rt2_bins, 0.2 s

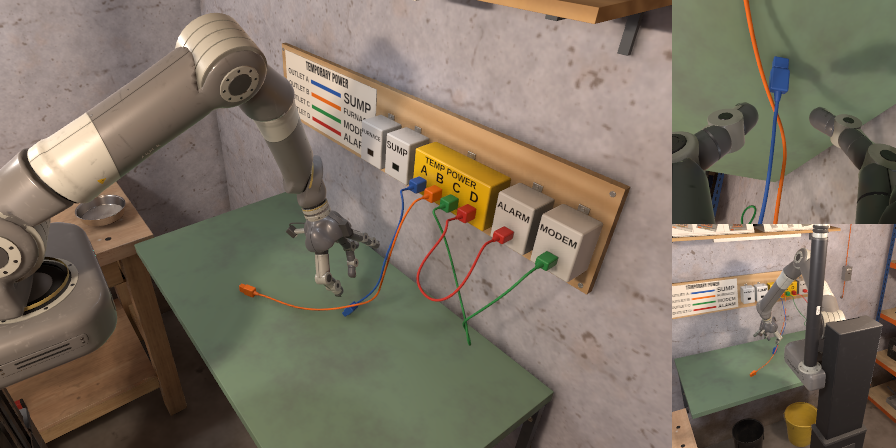R 648 22 113, 20 -28 -94, 87 49 3, 46, tips 0 -36 175, 30 125 157, 0 34 178, -30 125 156. Camera 150 -733 887, 44 70 -57, 84 -54 -1

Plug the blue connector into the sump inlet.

0 131 135 116 132 135 116 177 128 128 128 128 128 128 128 128 128 128 128 128
